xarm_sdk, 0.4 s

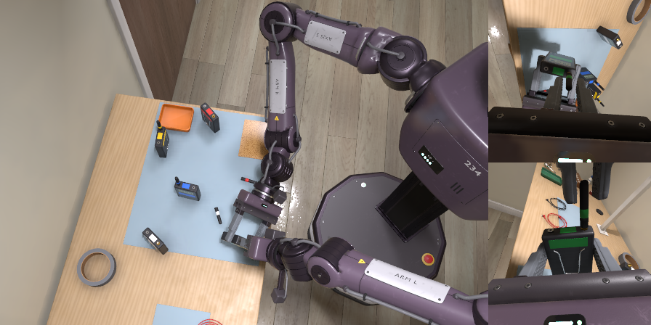R 542 -171 127, 85 44 -30, 53 -63 56, 64. L 539 -142 203, 20 -55 -81, 66 -54 52, 20. Camera 686 40 1302, -22 -30 -93, -81 58 0
right.set_servo_cartesian([542.4, -171.4, 126.7, 118.1, -50.3, 95.1])
right.set_gripper_position(497)
left.set_servo_cartesian([538.6, -142.0, 202.9, 147.3, 14.7, 41.7])
left.set_gripper_position(156)

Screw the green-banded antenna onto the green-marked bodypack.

right.set_servo_cartesian([542.2, -172.0, 127.2, 118.0, -50.3, 95.1])
right.set_gripper_position(422)
left.set_servo_cartesian([538.9, -141.5, 203.3, 171.3, 34.9, 94.8])
